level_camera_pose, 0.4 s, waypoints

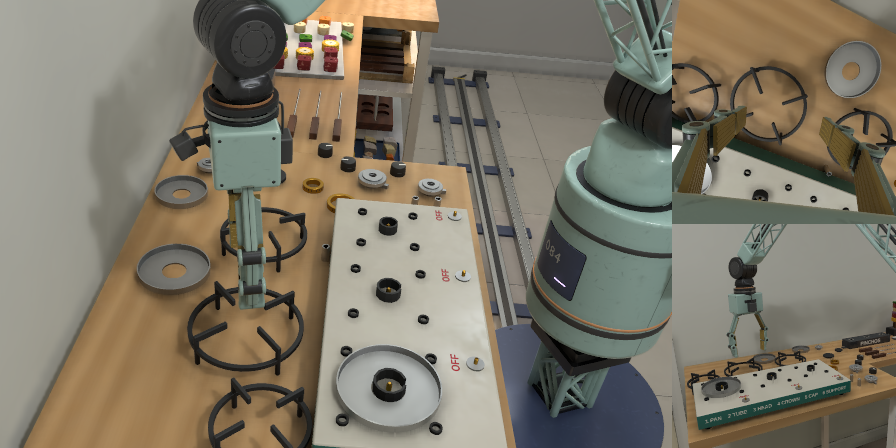R -83 632 760, 2 100 -1, -21 1 98, 125. Base. Camera 743, 4 59 81, 100 -7 0
R479658440502600499479501598125 B500500500

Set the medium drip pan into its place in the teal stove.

R450665464500600500480500598125
